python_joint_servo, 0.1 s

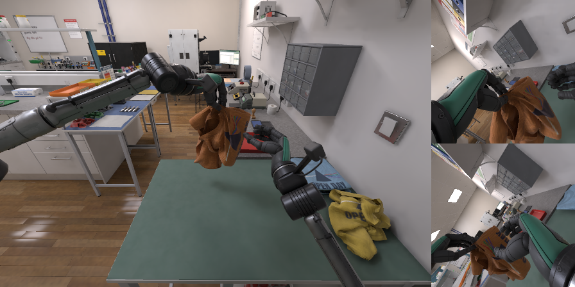R joints 8 18 -18 126 -19 -35 128, 539 -107 1217, 70 70 13, 71 -71 1, 38, tips 15 21 124, 21 74 125, 4 74 125, -12 74 122, -28 76 109. L joints 92 34 -75 92 63 -43 30, 610 -13 1270, 39 -30 -87, -70 52 -49, 1, tips 14 -42 123, 20 -58 126, 5 -58 125, -12 -52 122, -28 -54 109. Torso joints 367. Base. Head 0 30. Camera 102 0 1448, 85 0 -52, 0 -100 0
right.servo_j([0.134, 0.317, -0.312, 2.195, -0.327, -0.609, 2.237])
right.gripper.move(0.038)
right.move_thumb(0.015, 0.021, 0.124)
right.move_index(0.021, 0.074, 0.125)
right.move_middle(0.004, 0.074, 0.125)
right.move_ring(-0.012, 0.074, 0.122)
right.move_little(-0.028, 0.076, 0.109)
left.servo_j([1.610, 0.598, -1.317, 1.599, 1.097, -0.758, 0.527])
left.gripper.move(0.001)
left.move_thumb(0.014, -0.042, 0.123)
left.move_index(0.020, -0.058, 0.126)
left.move_middle(0.005, -0.058, 0.125)
left.move_ring(-0.012, -0.052, 0.122)
left.move_little(-0.028, -0.054, 0.109)
torso.move(0.367)
base.move(0.000, 0.000, 0.000)
head.move(0.000, 0.525)

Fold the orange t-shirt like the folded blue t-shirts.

right.servo_j([0.118, 0.204, -0.350, 2.172, -0.512, -0.603, 2.296])
right.move_index(0.021, 0.073, 0.125)
right.move_middle(0.004, 0.073, 0.125)
right.move_ring(-0.012, 0.075, 0.122)
left.servo_j([1.619, 0.552, -1.331, 1.567, 0.954, -0.808, 0.675])
left.gripper.move(0.000)
left.move_thumb(0.018, -0.062, 0.114)
left.move_index(0.020, -0.043, 0.120)
left.move_middle(0.005, -0.052, 0.122)
left.move_ring(-0.012, -0.053, 0.122)
